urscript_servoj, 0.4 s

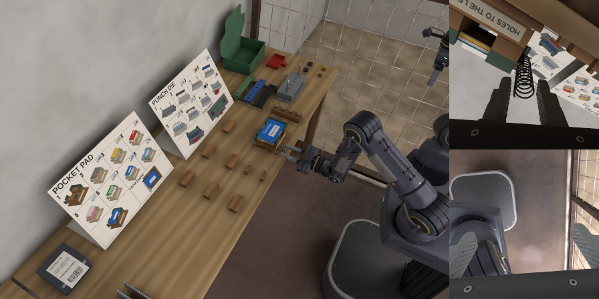R joints -13 -29 -5 105 -23 106 2, 201 -326 353, 0 0 -100, 0 -100 0, 110. L joints -24 71 -12 110 20 -86 16, 595 67 67, 100 0 0, 0 91 -42, 29. Torso joints 496. Base. Camera 342 1005 1196, 32 -55 -77, -86 -50 0
servoj([-0.2191, -0.5076, -0.0888, 1.8309, -0.4048, 1.8467, 0.0372]) # right
rq_move(0) # right
servoj([-0.4211, 1.2366, -0.2089, 1.9179, 0.3496, -1.5086, 0.2728]) # left
rq_move(188) # left
set_torso([0.496])
set_base([0.000, 0.000, 0.0000])

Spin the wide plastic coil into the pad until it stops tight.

servoj([-0.1513, 1.2167, 0.0803, 1.9220, 0.1768, -1.5739, 0.9595]) # left
